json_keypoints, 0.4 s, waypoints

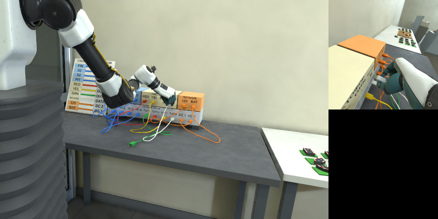R 508 -571 145, 42 -21 -88, -32 -94 7, 3, tips 19 34 124, 16 60 125, 7 45 62, -10 43 56, -22 42 51. Base. Camera -703 -421 395, 97 -10 -23, -9 -99 6
{"arm": {"points": [457.8, -546.4, 251.3, 511.9, -560.2, 144.4, 504.3, -582.2, 146.0], "thumb": [18.7, 33.8, 124.0], "index": [15.7, 59.5, 125.4], "middle": [6.5, 44.8, 62.4], "ring": [-10.1, 43.2, 55.5], "little": [-22.0, 42.3, 50.8]}, "base": [0.0, 0.0, 0.000]}

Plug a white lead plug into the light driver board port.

{"arm": {"points": [462.5, -547.1, 252.8, 513.7, -562.7, 144.9, 507.1, -581.5, 146.3], "thumb": [19.4, 44.7, 120.7], "index": [17.4, 47.4, 121.4], "middle": [6.5, 44.9, 63.3], "ring": [-10.2, 43.3, 55.4], "little": [-22.2, 42.5, 51.0]}, "base": [0.1, -0.1, 0.000]}
